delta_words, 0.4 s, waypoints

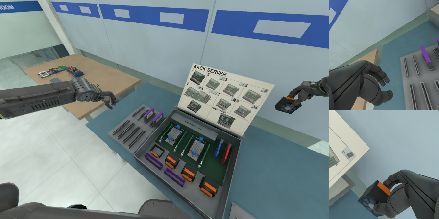R 587 344 378, 0 100 0, 47 -1 88, 31, tips 12 17 104, 19 61 105, 6 61 105, -8 28 57, -18 33 46. L -289 420 435, 0 100 0, -8 0 -100, 18, tips 13 -24 104, 20 -54 105, 6 -55 105, -8 -34 56, -18 -33 50. Base. Camera 636, 0 72 69, 100 0 0

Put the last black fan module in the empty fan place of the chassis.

R left 114 up 49 near 20 ccw 31 close 15t505542481i498477492m499478491l500500500 L right 0 tipaway 0 open 1t500499500i500499501r500500500l500500500 B500500500
